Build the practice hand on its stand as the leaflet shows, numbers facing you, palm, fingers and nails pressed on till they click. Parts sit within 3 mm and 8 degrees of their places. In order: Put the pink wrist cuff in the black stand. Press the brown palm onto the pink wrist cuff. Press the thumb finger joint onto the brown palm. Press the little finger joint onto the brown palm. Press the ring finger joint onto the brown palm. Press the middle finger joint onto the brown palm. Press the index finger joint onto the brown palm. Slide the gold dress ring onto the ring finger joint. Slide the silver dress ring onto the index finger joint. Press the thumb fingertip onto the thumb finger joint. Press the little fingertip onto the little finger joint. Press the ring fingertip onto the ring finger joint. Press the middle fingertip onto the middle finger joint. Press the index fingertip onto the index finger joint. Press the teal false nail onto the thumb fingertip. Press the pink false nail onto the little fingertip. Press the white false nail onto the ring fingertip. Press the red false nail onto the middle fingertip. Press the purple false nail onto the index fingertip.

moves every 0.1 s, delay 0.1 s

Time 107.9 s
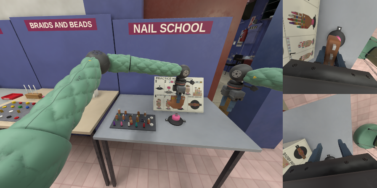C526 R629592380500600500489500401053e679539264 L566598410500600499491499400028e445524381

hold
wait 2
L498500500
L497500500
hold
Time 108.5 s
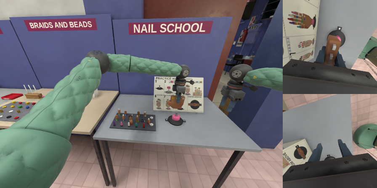C526 R629592380500600500489500401053e679539264 L566598411500600499491499400028e445524381

hold
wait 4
L498502491
L498505481
L498507476
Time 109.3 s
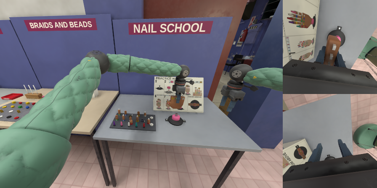C526 R629592380500600500489500401053e679539264 L566599409500600499491499400028e444524380

L498508477500500501500e501500500
L498510486e503501500
L499511494500500500500
L498511499
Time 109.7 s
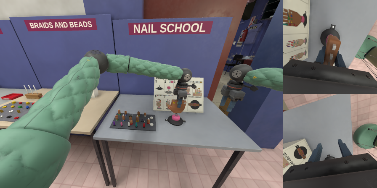C526 R629592380500600500489500401053e679539264 L565602401499600500491500400028e443524380

L498509500
hold
L499501499
hold
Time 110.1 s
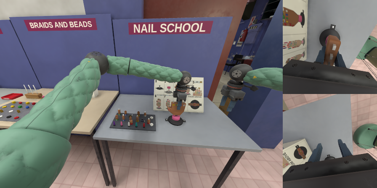C526 R629592380500600500489500401053e679539264 L565606401499600500491500400028e443526381

hold
L499506499
L499511499
L499512499
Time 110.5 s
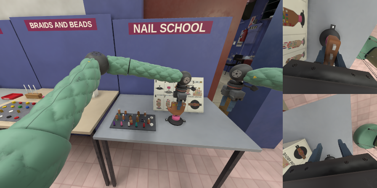C526 R629592380500600500489500401053e679539264 L565607401499600500491500400028e444527381

L499510499
L499511499
L499514499
Le505506502
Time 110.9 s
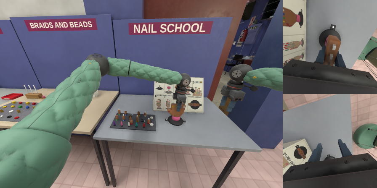C526 R629592380500600500489500401053e679539264 L565609401499600500491500400028e444528382

L499514499
hold
hold
L499509499
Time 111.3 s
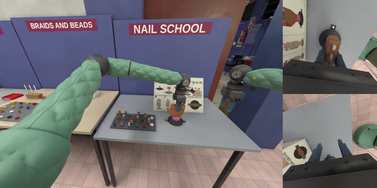C526 R629593380500600500489500401053e679539265 L565610402499600500491500400028e444528382

L499505499
L499501499
L499497499
L499496499
